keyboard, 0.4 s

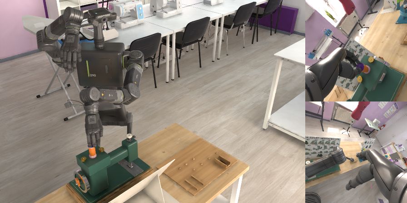R -354 613 1326, 1 100 0, -6 0 -100, 96, tips 15 -12 123, 21 106 124, 4 106 125, -13 107 122, -28 104 102. L -288 929 1149, 0 100 -1, -21 1 98, 12, tips 17 -34 124, 23 -61 125, 5 -60 126, -10 -43 56, -22 -41 51. Base. Camera 1280, 0 52 85, 100 1 0

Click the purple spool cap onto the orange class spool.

L> f1 x12
